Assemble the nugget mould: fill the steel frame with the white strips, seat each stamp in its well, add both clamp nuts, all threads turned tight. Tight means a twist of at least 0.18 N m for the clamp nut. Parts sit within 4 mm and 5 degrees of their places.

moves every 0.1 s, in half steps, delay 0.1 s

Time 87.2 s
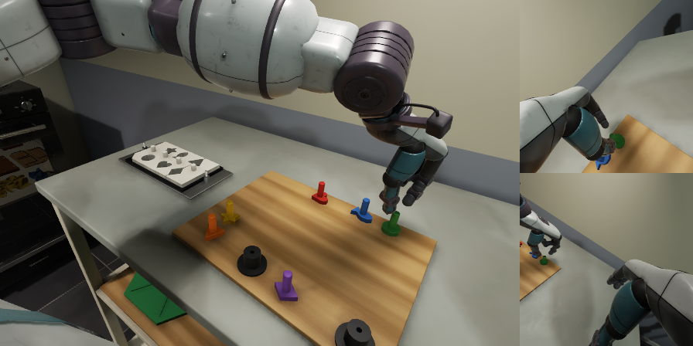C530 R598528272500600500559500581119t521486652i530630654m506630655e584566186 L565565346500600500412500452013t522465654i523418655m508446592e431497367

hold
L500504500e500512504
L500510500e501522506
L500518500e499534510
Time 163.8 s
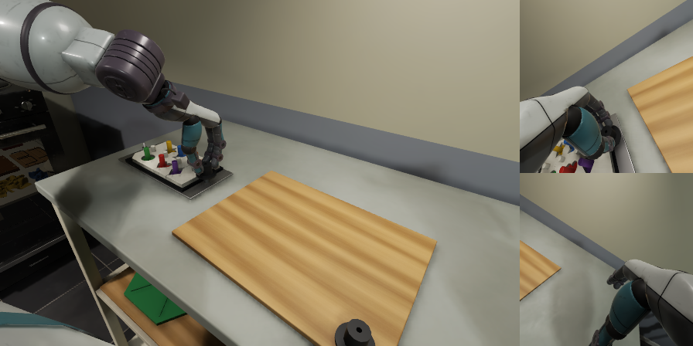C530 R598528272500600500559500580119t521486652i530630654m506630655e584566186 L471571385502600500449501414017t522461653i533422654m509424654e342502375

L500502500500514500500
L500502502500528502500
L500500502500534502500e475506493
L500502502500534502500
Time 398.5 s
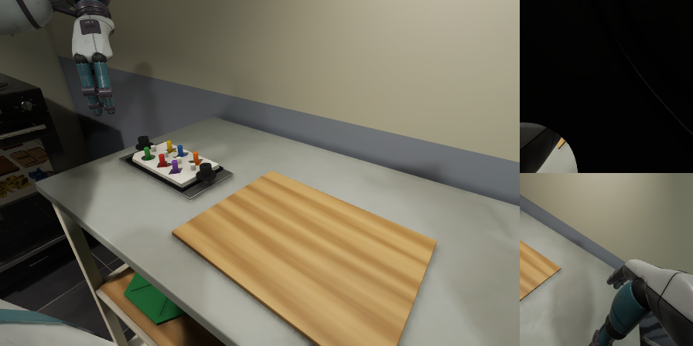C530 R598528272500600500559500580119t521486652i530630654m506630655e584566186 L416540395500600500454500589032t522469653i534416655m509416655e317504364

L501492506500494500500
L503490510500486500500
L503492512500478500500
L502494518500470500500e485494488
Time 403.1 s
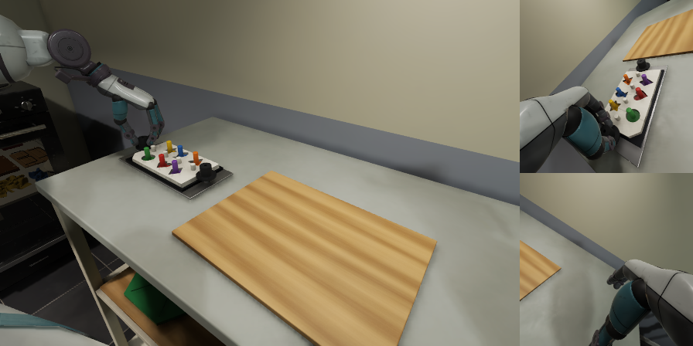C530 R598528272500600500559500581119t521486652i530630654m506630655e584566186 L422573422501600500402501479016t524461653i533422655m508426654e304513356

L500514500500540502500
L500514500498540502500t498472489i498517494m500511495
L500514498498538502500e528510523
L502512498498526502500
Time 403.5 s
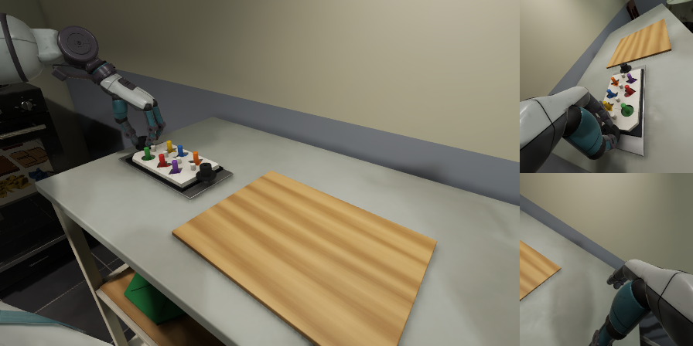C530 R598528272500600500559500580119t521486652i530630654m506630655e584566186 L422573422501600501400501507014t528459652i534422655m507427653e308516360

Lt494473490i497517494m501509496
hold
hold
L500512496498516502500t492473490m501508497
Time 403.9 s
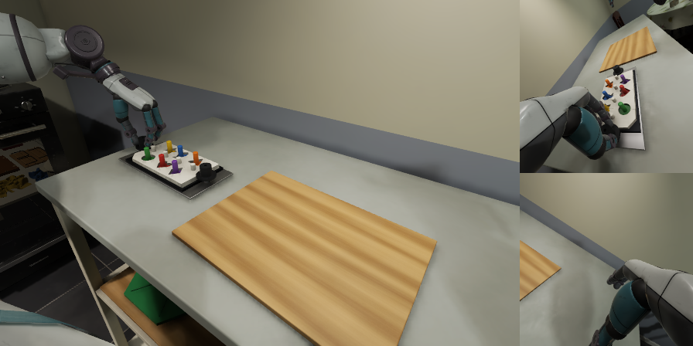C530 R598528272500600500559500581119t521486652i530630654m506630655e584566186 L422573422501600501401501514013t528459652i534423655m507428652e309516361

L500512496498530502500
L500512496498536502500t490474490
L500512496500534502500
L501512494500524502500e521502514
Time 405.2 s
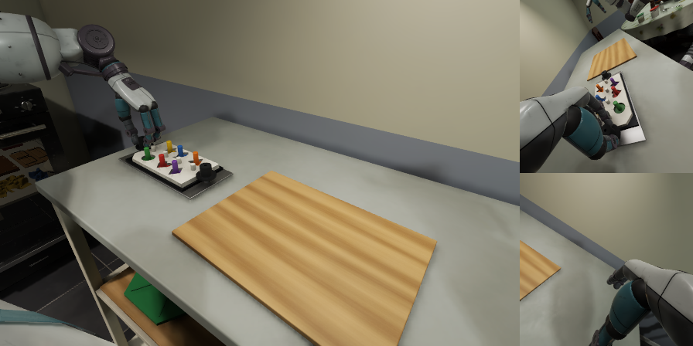C530 R598528272500600500559500580119t521486652i530630654m506630655e584566186 L422573423501600500407501537015t531462653i533422654m507430652e314518365

Lt499502500i500495501m500495501
L496510496500502502500t496506500i500492501m501488502
Lt493508500i501490501m501485502
Lt493505500i501490501m502486501
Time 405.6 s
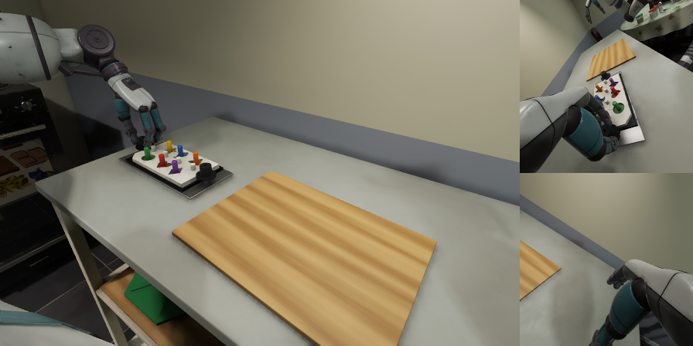C530 R598528272500600500559500581119t521486652i530630654m506630655e584566186 L422573422501600500407501538028t526467653i532419654m507419654e314518364

L500508498t496501500i502491501m502495500
L502496500t498499501i501496501m502498502
L502482498m501499502
L502458498i501497501
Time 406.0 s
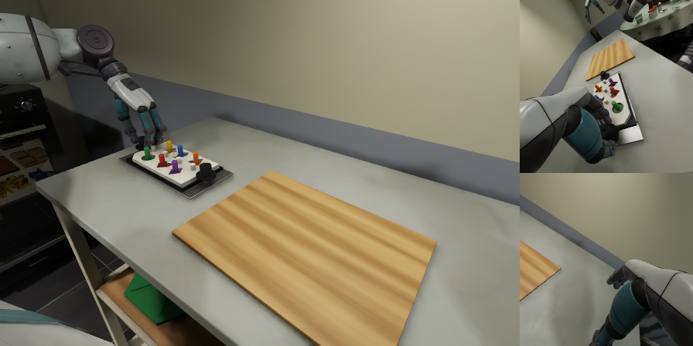C530 R598528272500600500559500581119t521486652i530630654m506630655e584566186 L422572422500600500408500538034t522468653i534413655m510414655e314517364

L500434498t499500500i501499500m500501500e502470498
L498410496500496500500i500503500m500502500e501460494
L497398490500492500500i499504500e495456489
L494392477500486500500e486458482
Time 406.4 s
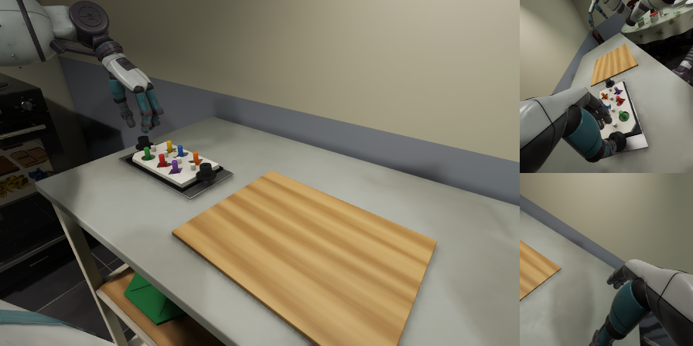C530 R598528272500600500559500580119t521486652i530630654m506630655e584566186 L422556421500600500407500536033t521468654i534414655m510415655e314511363

L492398463500480500500e471460471
L485426446500472500500e454470459
L484450436500464500500
L481478430500462500500
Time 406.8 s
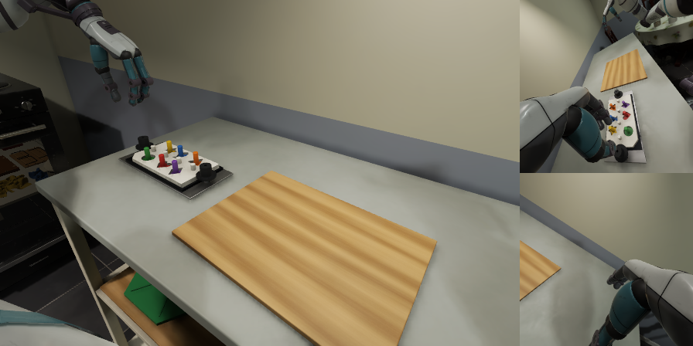C530 R598528272500600500559500581119t521486652i530630654m506630655e584566186 L419539411500600500401499517032t521468654i533416655m510416655e305504355

L483494432500462498500
L484502442498468498500
L487504452498474498500e459522466
L493506469500482500500
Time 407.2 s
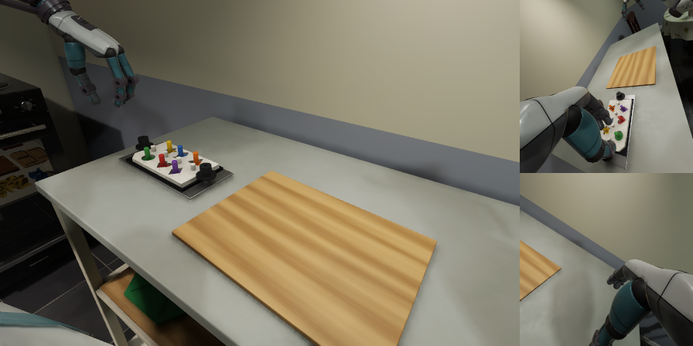C530 R598528272500600500559500581119t521486652i530630654m506630655e584566186 L416539398500600500400500494032t521468654i533416655m510416655e294506346

L496510481500490500500
L499506492
hold
hold
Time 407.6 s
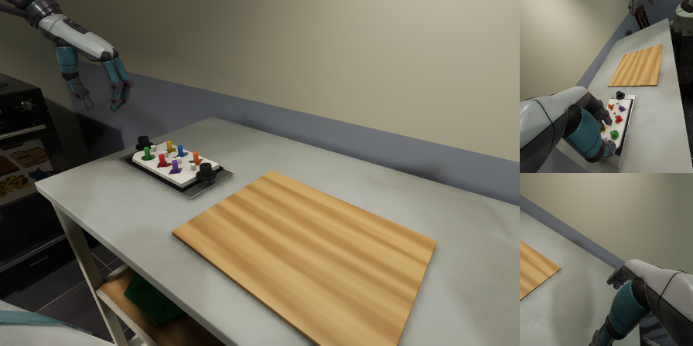C530 R598528272500600500559500580119t521486652i530630654m506630655e584566186 L415540396500600500401500489032t521468654i533416655m510416655e292507344

hold
hold
hold
hold
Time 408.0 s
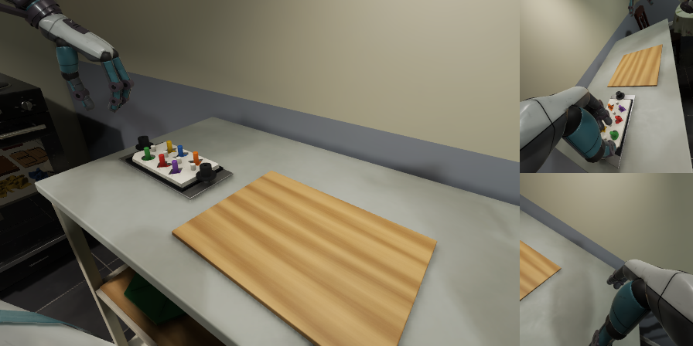C530 R598528272500600500559500580119t521486652i530630654m506630655e584566186 L415540396500600500401500489032t521468654i533416655m510416655e292507344

hold
hold
hold
hold
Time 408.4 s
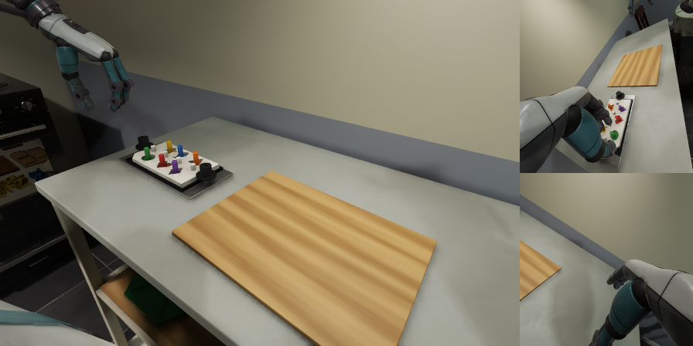C530 R598528272500600500559500580119t521486652i530630654m506630655e584566186 L415540396500600500401500489032t521468654i533416655m510416655e292507344

done
